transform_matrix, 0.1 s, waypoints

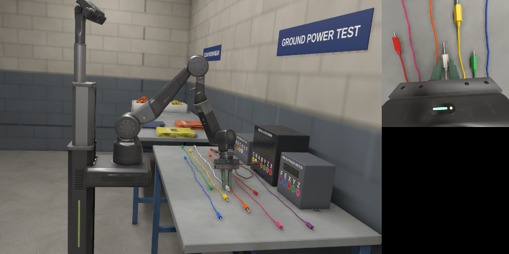R 518 -184 861, 0 -34 -94, -100 -1 0, 17. Base. Camera 84 -1546 1370, 18 97 -17, 98 -17 7
matrix: 0.011 -1.000 0.000 0.518 -0.940 -0.010 -0.342 -0.184 0.342 0.004 -0.940 0.861; gripper: 0.017
base: 0.000 0.000 0.000

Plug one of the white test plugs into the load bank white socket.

matrix: 0.138 -0.989 0.048 0.522 -0.930 -0.146 -0.338 -0.165 0.342 0.002 -0.940 0.925; gripper: 0.000
